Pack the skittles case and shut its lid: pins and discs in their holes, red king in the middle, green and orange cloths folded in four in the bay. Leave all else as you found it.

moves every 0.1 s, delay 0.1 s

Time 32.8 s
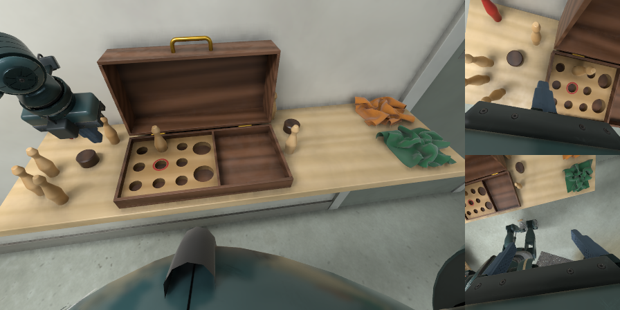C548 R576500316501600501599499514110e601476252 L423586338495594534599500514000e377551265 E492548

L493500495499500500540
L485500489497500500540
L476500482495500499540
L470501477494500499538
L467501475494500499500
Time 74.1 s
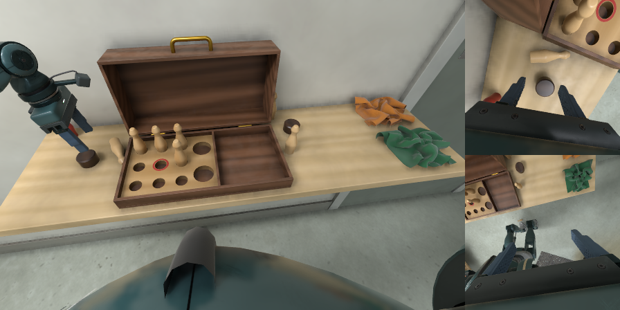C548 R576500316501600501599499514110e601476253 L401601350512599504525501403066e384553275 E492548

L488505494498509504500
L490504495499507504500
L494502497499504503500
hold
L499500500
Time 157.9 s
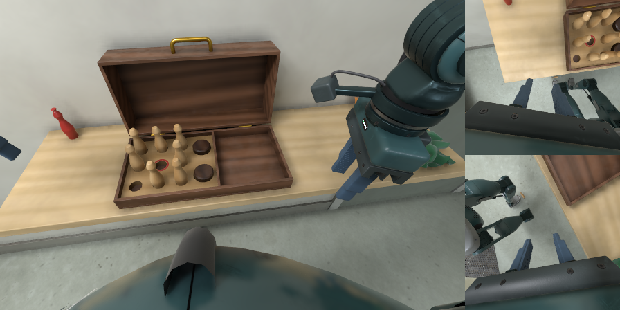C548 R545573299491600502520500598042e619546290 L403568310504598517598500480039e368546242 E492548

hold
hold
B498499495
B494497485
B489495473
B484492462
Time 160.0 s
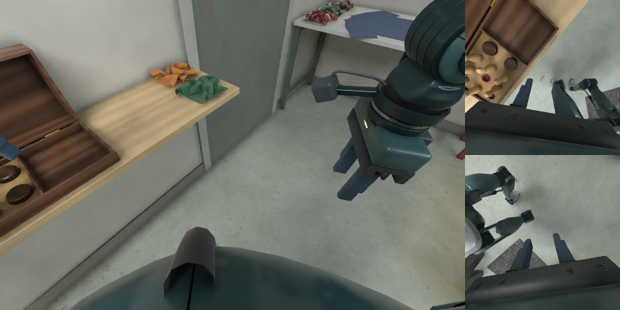C548 R545573299491600502520500598042e620546287 L403568310504598517598500480039e369546244 E492548

B486493466
R500500500 B491495477
B496498488
hold
hold
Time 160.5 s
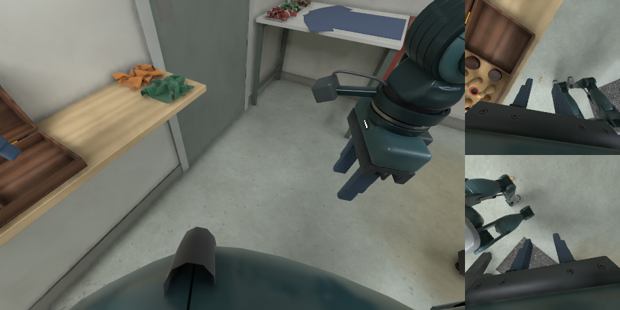C548 R545573299491600502520500598042e618546290 L403568310504598517598500480039e368546242 E492548

hold
hold
L501501499
L504508494
L509517488
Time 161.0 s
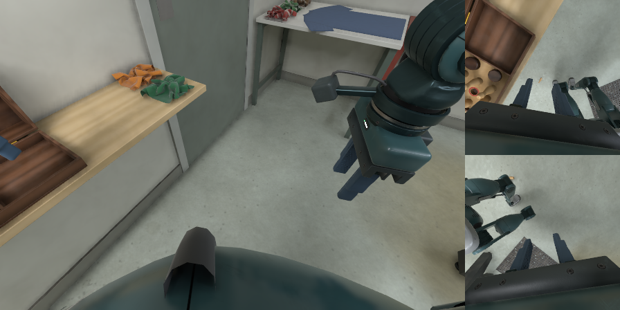C548 R545573299491600502520500598042e619546290 L403568310504598517598500480039e368546241 E492548

L515528480
L519535475
L520539472
L519540473500500499520
L515541476501501499500
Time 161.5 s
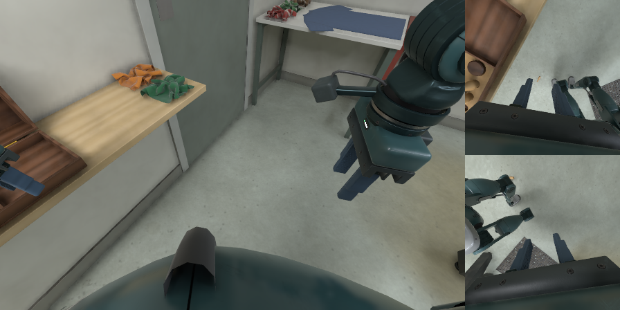C548 R545573299491600502520500598042e619546290 L412585298503598517598500479039e366545229 E492548

L510544480501503499500
L504547484502505499500
L500549488503507499500
L497550490503508498500
L496551490503507498500
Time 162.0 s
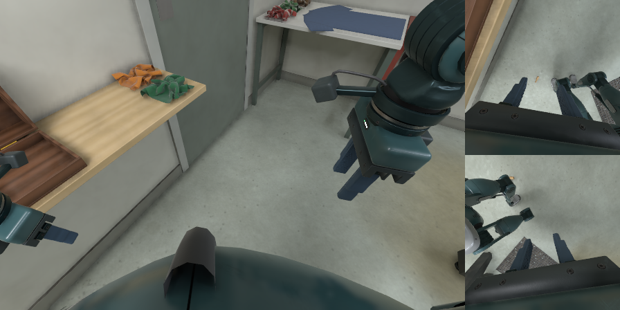C548 R545573299491600502520500598042e619546290 L415610289506598520596500471059e366542221 E492548

L495551491504507499500
L496550491504507499500
L496550490504507499500
L496550488503507499500
L497548486503507499500
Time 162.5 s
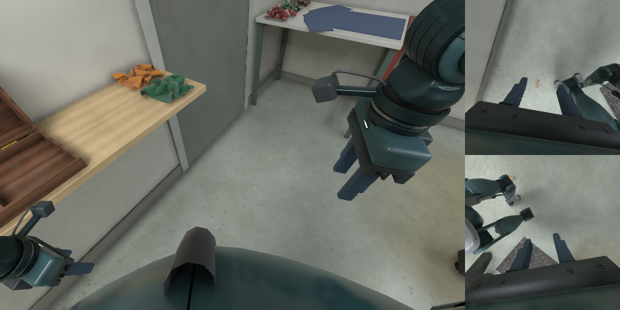C548 R545573299491600502520500598042e619546290 L413637284511596525591500459059e367546221 E492548

L497545484503506499500
L497540482
L497537481
L497535481
L498534479
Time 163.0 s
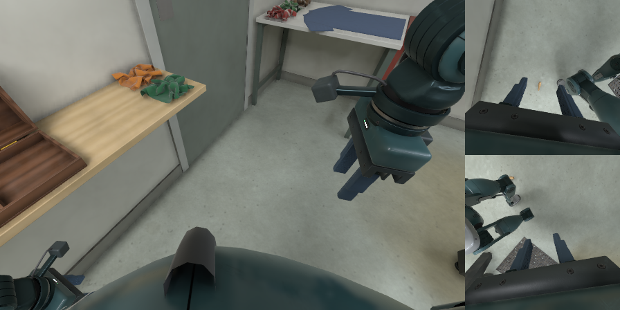C548 R545573299491600502520500598042e619546290 L411659275515595527588500452059e368555222 E492548

L498533477
L498533477e504516500
L498533477
L498532477
L498533475
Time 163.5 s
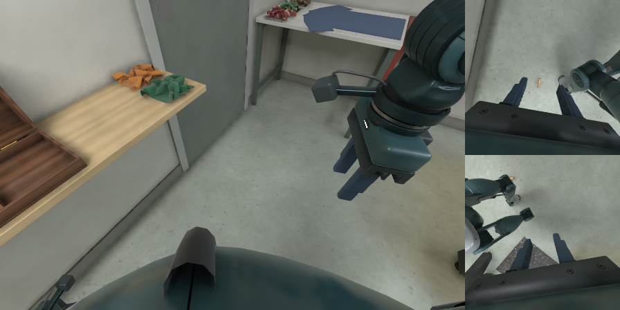C548 R545573299491600502520500598042e619546290 L410677263515595527588500452059e370564220 E492548

L498533476
L498533477
L498532477
L498533476
L498532477
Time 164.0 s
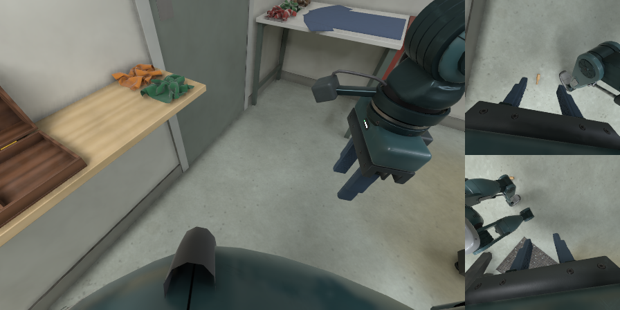C548 R545573299491600502520500598042e619546290 L409694251515595527588500452059e377576214 E492548

L498526481
L498518486
L499509493
L500503498
hold
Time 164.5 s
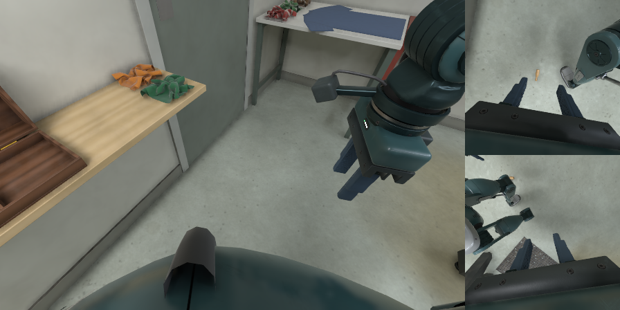C548 R545573299491600502520500598042e619546290 L408704243515595527588500452059e382583209 E492548

hold
R500501500 L500501500
R500503500e500503500 L500503500e500503500
R500507500e500507500 L500506500e500506500
R500510500e500511500 L500510500e499510500
R500513500e500513500 L500513500e499513500
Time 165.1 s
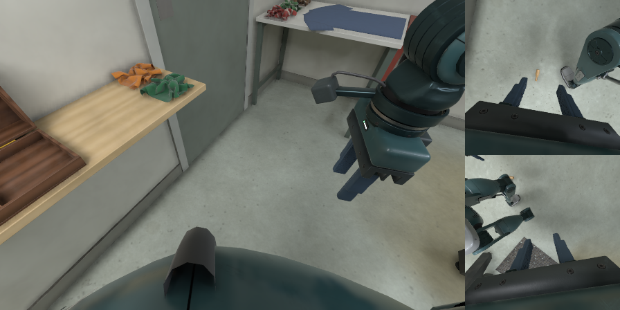C548 R545573299491600502520500598042e619547290 L408705243514595527588500452059e382583209 E492548

R500516500e500517500 L500517500e499517500
R500519500e500520500 L499520500e500519500
R500523500e500522499 L500523500e501522500
R500526500e501523498 L500525500e502525500
R500527500e501524498 L500527500e503526500
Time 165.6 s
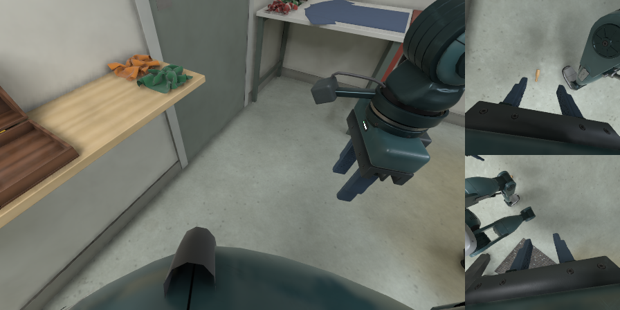C548 R545574299491600502520500598042e619547289 L408705243515595527588500452059e382584209 E492548

R500524500e500522499 L500524500e501523500
R500522500e500522500 L501522500e500522500
R500521500e500522500 L500521500e499521500
R500521500e500522500 L500521500e500521500
R500520500e500521500 L500520500e499520500
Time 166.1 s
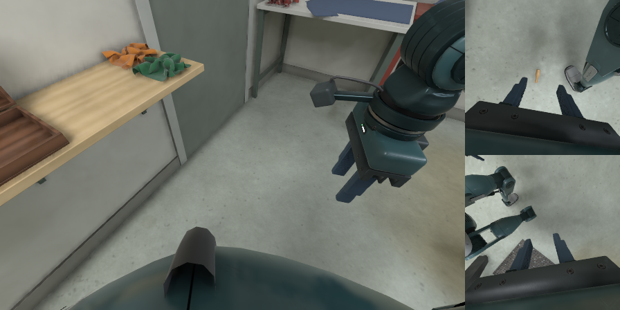C548 R545575299491600502520500598042e619547289 L408706243514595527588500452059e382584209 E492548

R500522500e500522500 L500522500e500522500
R500522500e500522500 L500522500e500522500
R500522500e500522500 L500522500e501522500
R500521500e500520500 L500521500e500521500
R500521500e500521500 L500520500e499521500
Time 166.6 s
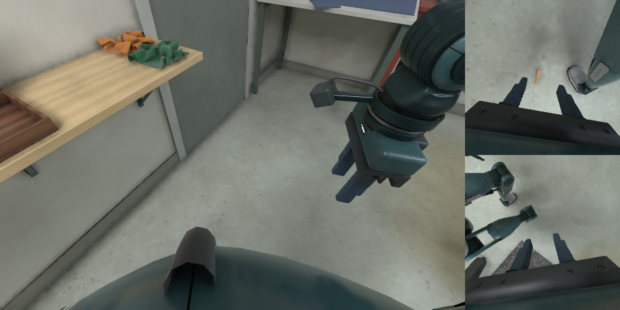C548 R545575299491600502520500598042e619547289 L408706243514595527588500452059e383584209 E492548

R500521500e500522500 L500521500e499521500
R500521500e500522500 L500521500e500521500
R500521500e500521500 L500521500e500521500
R500520500e500521500 L500520500e500520500
R500520500e500520500 L500521500e500520500
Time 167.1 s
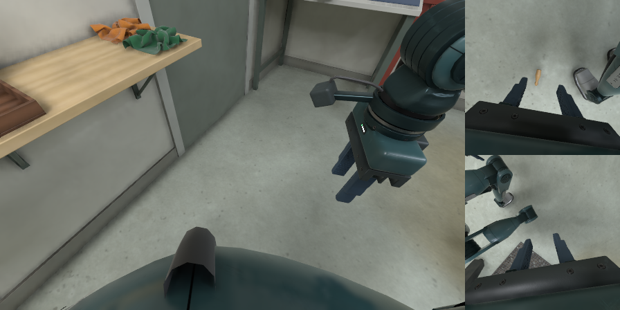C548 R545575299491600502520500598042e619547289 L408706243514595527588500452059e382584209 E492548

R500520500e500520500 L500521500e500521500
R500522500e500521500 L500522500e500522500
R500522500e500522500 L500521500e499521500
R500522500e500523500 L500522500e500522500
R500521500e500522500 L500521500e500521500
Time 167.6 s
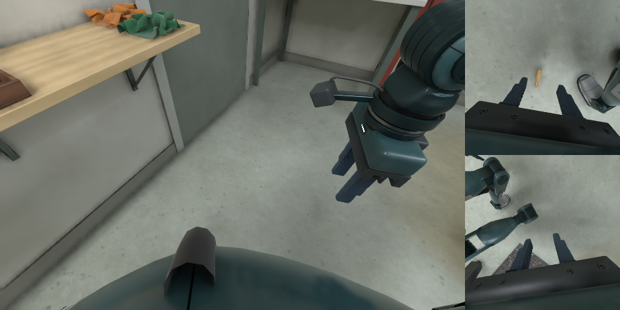C548 R545575299491600502520500598042e619547289 L408706243514595527588500452059e382584209 E492548

R500522500e500521500 L500521500e501521500
R500521500e500520500 L500520500e500520500
R500519500e500520500 L500520500e499520500
R500521500e500521500 L500522500e500522500
R500522500e500522500 L500522500e500522500
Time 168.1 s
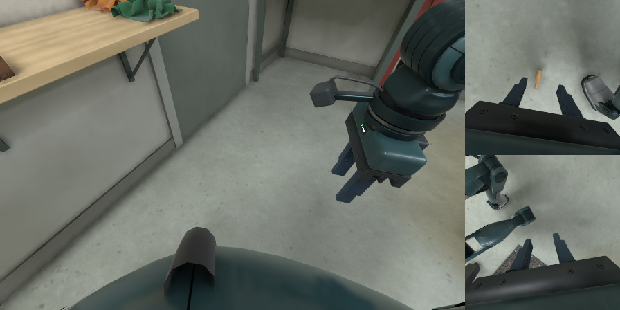C548 R545575299491600502520500598042e619547289 L408706243514595527588500452059e382584209 E492548

R500522500e500522500 L501521500e500521500
R500519500e500520500 L500519500e499520500
R500520500e500521500 L500520500e500520500
R500521500e500520500 L500521500e500520500
R500522500e500521500 L500522500e500521500
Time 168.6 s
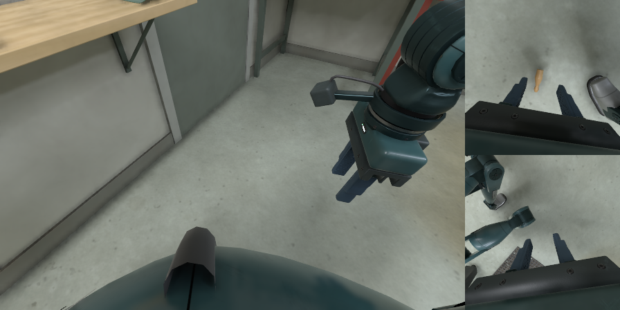C548 R545575299491600502520500598042e619547289 L408706243514595527588500452059e382584209 E492548

R500521500e500522500 L500522500e500522500
R500520500e500521500 L500520500e500521500
R500520500e500520500 L500520500e499520500
R500518500e499520501 L500518500e498518500
R500515500e499519502 L500515500e496516500
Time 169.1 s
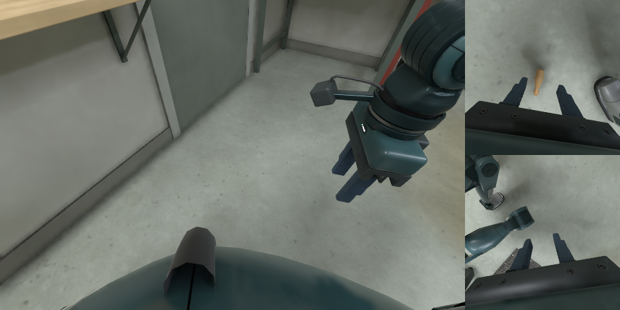C548 R545574299491600502520500598042e619547289 L408705243515595527588500452059e382584209 E492548

R500511500e499514501 L500511500e497511500
R500508500e500508500 L499508500e499507500
Re500503500 Le501503500
L500502500
hold
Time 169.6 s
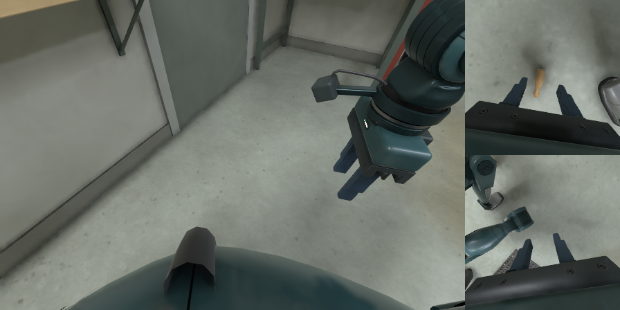C548 R545573299491600502520500598042e619546290 L408704243514595527588500452059e381583209 E492548

hold
L500501500500500500493
L500506500
L500513500
L499521500501499500500
L499526500
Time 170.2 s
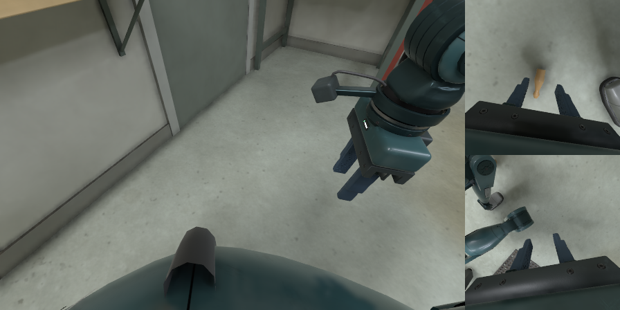C548 R545573299491600502520500598042e619547290 L408708243515595527588500452052e385587209 E492548

L499528499
L498528501
L499528500
L499527500500499500500
L500522500
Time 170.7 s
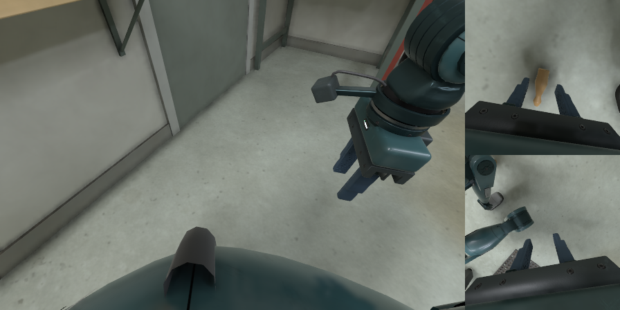C548 R545573299491600502520500598042e619547290 L407723243515595528588500453052e397599210 E492548

L500517500
L499514501500500500500
L500513501
L500511500
L500508500
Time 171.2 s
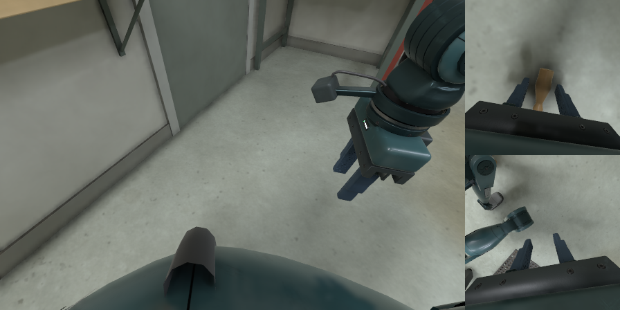C548 R545573299491600502520500598042e619547290 L407731243515595528589500454052e407606214 E492548

L500504500
hold
hold
L500500499500500500493
hold
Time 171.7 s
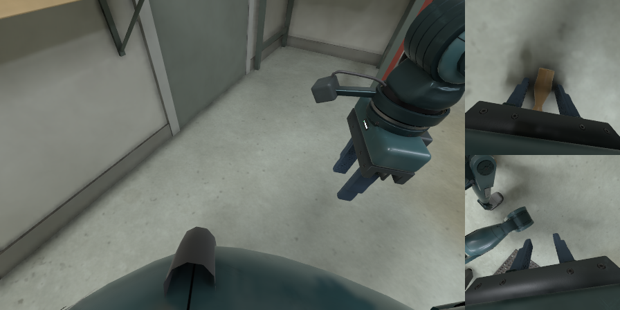C548 R545573299491600502520500598042e619547290 L407733243515595528589500454052e408607214 E492548

L500500500500500500493
hold
L500500501500500500493
L499500500
L499500500500500500493
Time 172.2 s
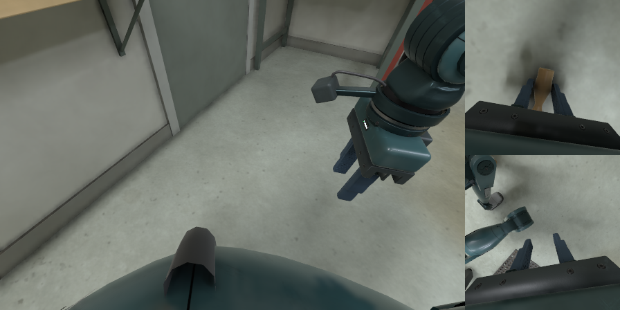C548 R545573299491600502520500598042e619547290 L407733243515595528589500454033e408607214 E492548

hold
L500500500500500500493
hold
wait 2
L500495500
L500489500
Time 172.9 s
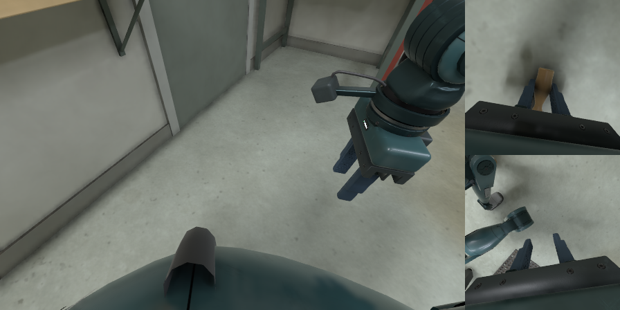C548 R545573299491600502520500598042e619547290 L407732243515595528589500454029e407607214 E492548

L499483499
L500479500
L500477499
L500476500
L499476500
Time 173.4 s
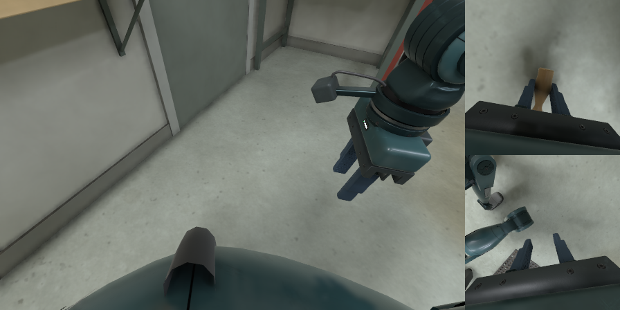C548 R545573299491600502520500598042e619547290 L407721243514595528589500453029e394597209 E492548

L500476500
L500477500
L500477499
L500477500
L500477501
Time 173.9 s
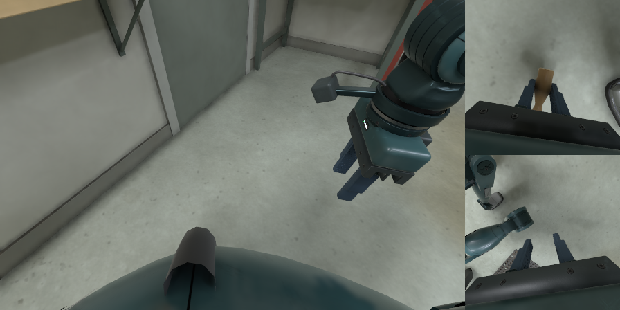C548 R545573299491600502520500598042e619547290 L407709243514595528588500453029e385586208 E492548

L500481500
L500486500e490488504
Le494494505
L499498501
hold
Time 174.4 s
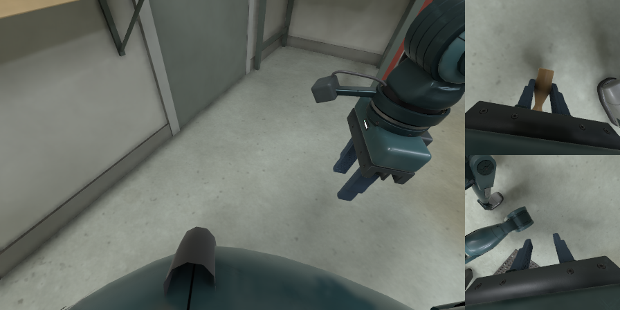C548 R545573299491600502520500598042e619546290 L407702243515595528588500453029e380581209 E492548

hold
hold
R500499500 L500498500
R500495500e500495500 L501495500e500495500
R500491500e500491500 L500492500e501492500
R500488500e500487499 L500489500e501488499
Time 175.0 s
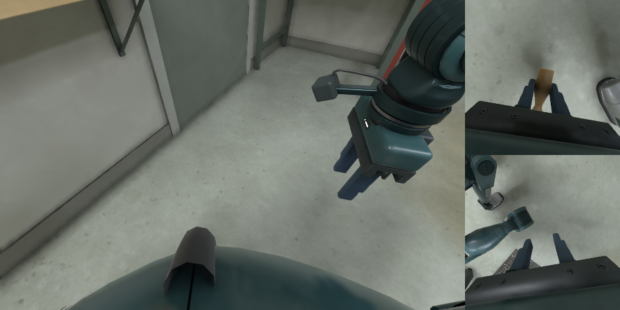C548 R545573299491600502520500598042e619546290 L407702243515595528588500453029e380581209 E492548

R500486500e500485499 L500485500e500485500
R500482500e500481499 L500481500e500481500
R500479500e500479500 L500479500e500479500
R500476500e500477501 L500476500e499476500
R500473500e499476502 L500473500e497474500
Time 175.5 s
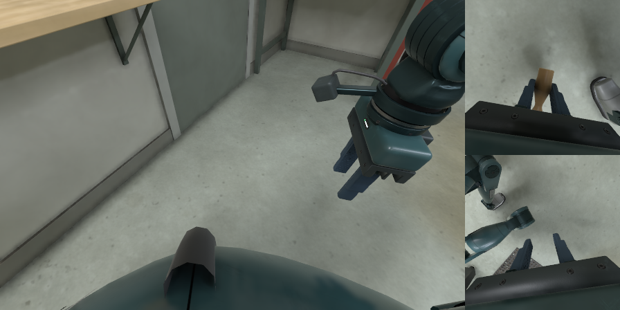C548 R545572299491600502520500598042e619546290 L407702243515595528588500453029e380580209 E492548

R500474500e499477501 L500474500e498475500
R500477500e500478501 L500477500e499477500
R500479500e500479500 L500479500e500479500
R500479500e500479500 L500479500e500479500
R500479500e500479500 L501479500e500479500
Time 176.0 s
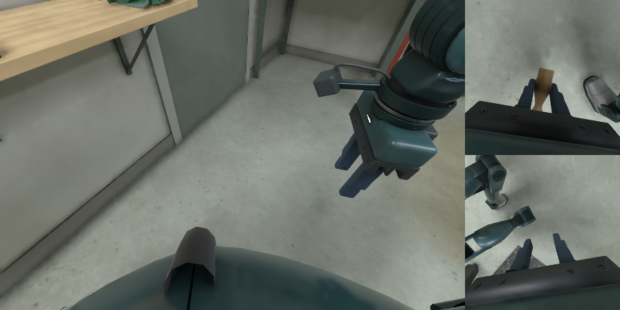C548 R545571299491600502520500598042e618546290 L407701243515595528588500453029e379579209 E492548

R500480500e500480500 L501480500e501480500
R500480500e500479500 L500479500e501479500
R500478500e500478500 L500478500e500478500
R500479500e500478500 L500479500e500479500
R500480500e500479500 L500480500e500480500
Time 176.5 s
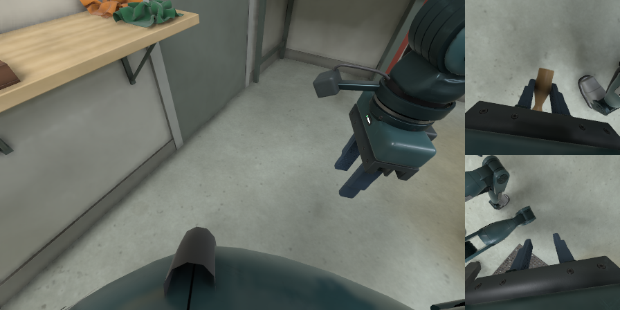C548 R545571299491600502520500598042e618546290 L407701243515595528588500453029e379579209 E492548

R500480500e500480500 L500480500e500480499
R500480500e500480500 L500480500e500480499
R500480500e500480500 L500480500e500480500
R500480500e500480500 L500479500e500479500
R500480500e500480500 L500480500e500479500
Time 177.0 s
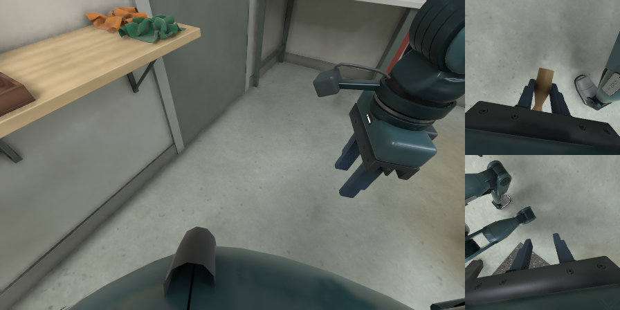C548 R545571299491600502520500598042e618546290 L407701243515595528588500453029e379579209 E492548

R500480500e500480500 L500480500e500480500
R500480500e500480500 L500480500e500480500
R500480500e500480500 L500480500e500480500
R500480500e500480500 L500480500e500480500
R500480500e500480500 L500480500e500480500
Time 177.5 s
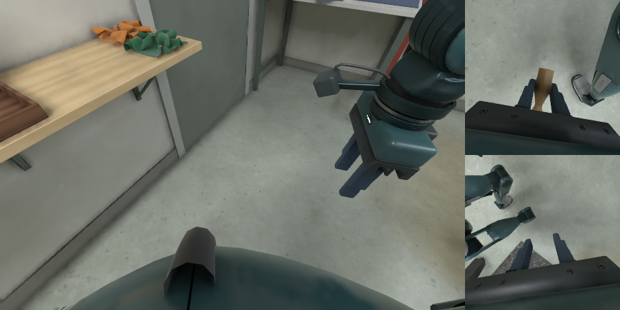C548 R545571299491600502520500598042e618546290 L407701243515595528588500453029e379579209 E492548

R500481500e500480500 L500480500e500480500
R500481500e500480500 L500480500e501480500
R500480500e500479499 L500480500e501479500
R500476500e500477500 L500477500e500477500
R500476500e500477500 L500476500e499477500
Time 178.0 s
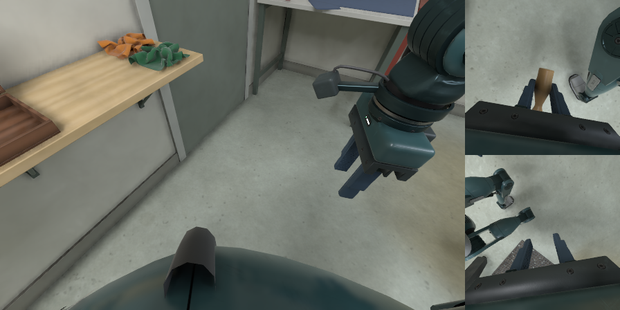C548 R545571299491600502520500598042e618546290 L407701243515595528588500453029e380580209 E492548

R500478500e500478500 L500478500e499478500
R500481500e500480499 L500481500e501481500
R500479500e500479500 L500479500e500479500
R500479500e500479500 L500479500e500479500
R500480500e500479500 L500479500e500479500
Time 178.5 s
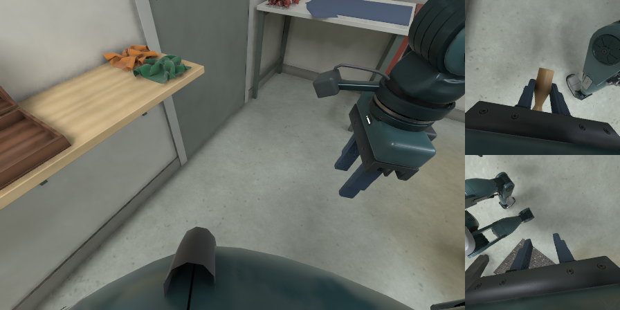C548 R545571299491600502520500598042e618546290 L407701243515595528588500453029e379579209 E492548

R500480500e500479500 L500479500e500479500
R500479500e500479500 L500479500e500479500
R500479500e500479500 L500479500e500479500
R500480500e500479500 L500480500e501480500
R500482500e501480499 L500482500e502482500
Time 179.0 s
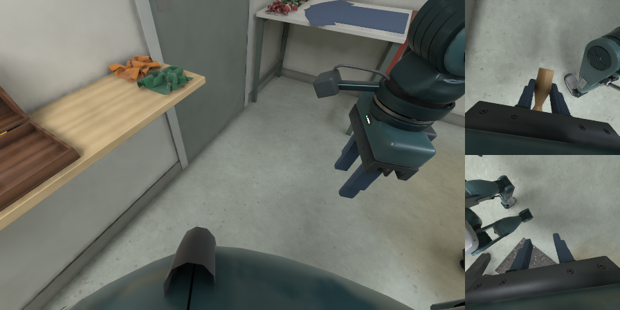C548 R545572299491600502520500598042e618546290 L407701243515595528588500453029e380579209 E492548

R500485500e501482498 L500486500e503485500
R500489499e501487499 L500489500e502489500
R500492500e500492499 L500492500e501492500
Re500496500 Le500495500
hold
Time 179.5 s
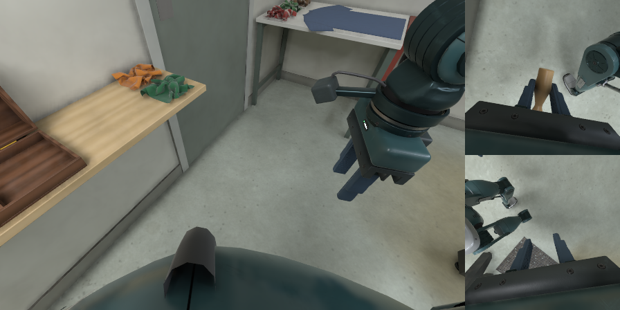C548 R545573299491600502520500598042e619547290 L407703243515595528588500453029e381581209 E492548

L500499500
hold
hold
L500498501
L502493506498498499500
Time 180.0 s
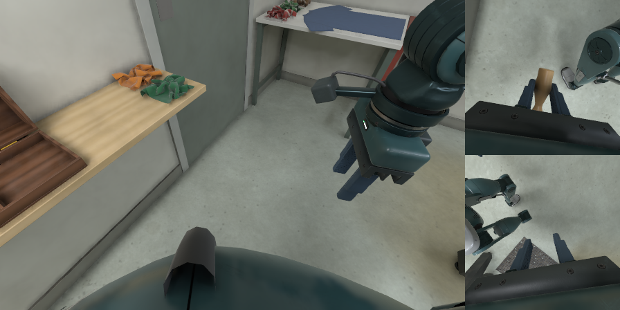C548 R545573299491600502520500598042e619547290 L407702243515595528588500453029e380581209 E492548

L505485512496496497500
L508475519495494495500
L509468523494493494500
L510465525493492493500
L510464526492492493500
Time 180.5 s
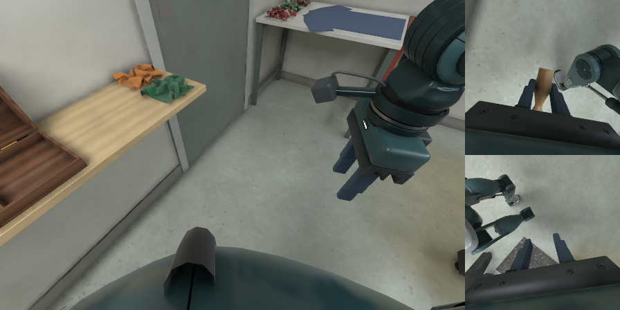C548 R545573299491600502520500598042e619547290 L411689253520596521593489464029e373571222 E492548

L511464526492492493500
L511464526492492493500
L512464526492492493500
L511464527493491493500e495482505
L512464527493491493500e497487501
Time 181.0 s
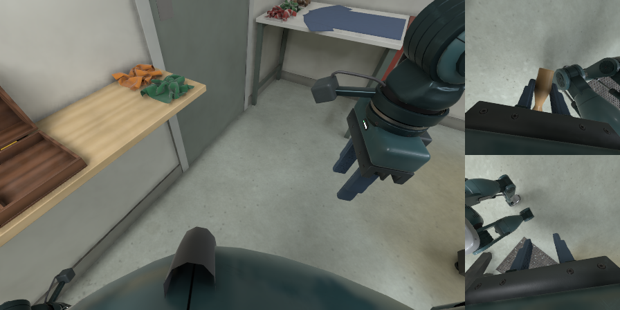C548 R545573299491600502520500598042e619547290 L417670267529595512595473482029e368558230 E492548

L512464526493492493500
L512463525492492493500
L512464523492491493500
L511466520492491493500
L509470516492490493500
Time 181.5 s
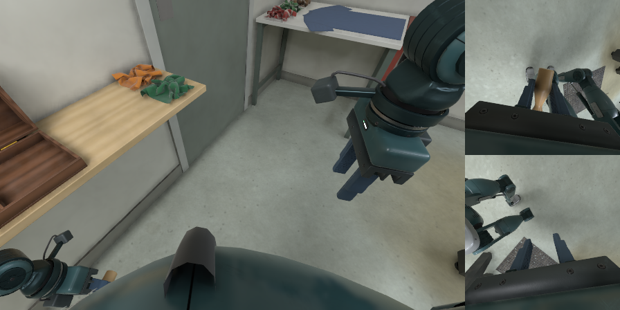C548 R545573299491600502520500598042e619547290 L423652279540592505592460501029e367553231 E492548

L508474513492490492500
L508479510491490492500
L507481509491489492500
L507481508491489492500
L507480508491490492500
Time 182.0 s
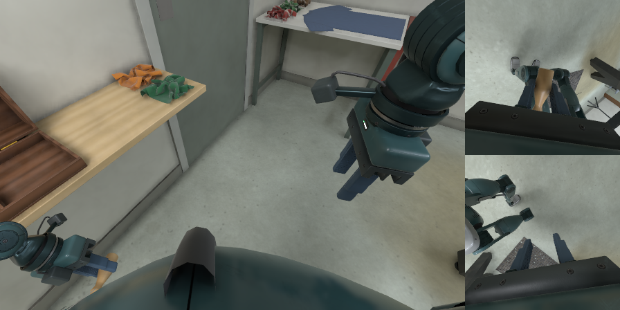C548 R545573299491600502520500598042e619547290 L427640284552585500583450525029e367552231 E492548

L507480508491490492500
L507479508491489492500
L507479507491489492500
L507479507491490492500
L507480507491490492500
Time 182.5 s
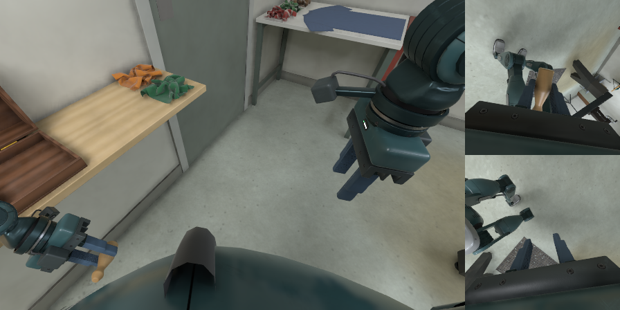C548 R545573299491600502520500598042e619547290 L431629288564576498568445548029e367551232 E492548

L507479507491489492500
L507479507491489492500
L507479507491490491500
L506479508491490492500
L506479508491489492500
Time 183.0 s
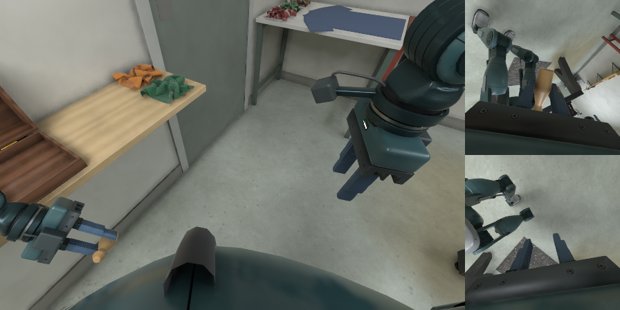C548 R545573299491600502520500598042e619547290 L434618292575566500548446569029e367550231 E492548

L507479508491489492500
L507479507492490492500
L506479507492490492500
L506479508491489492500
L506479509491489492500
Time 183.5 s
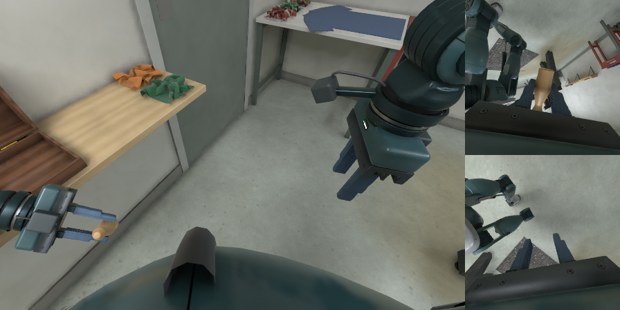C548 R545573299491600502520500598042e619547290 L438607296584554506525452584029e367548230 E492548

L506478509491490491500
L506478508491490491500
L506479508491489492500
L506479508491489492500
L506479508491490492500
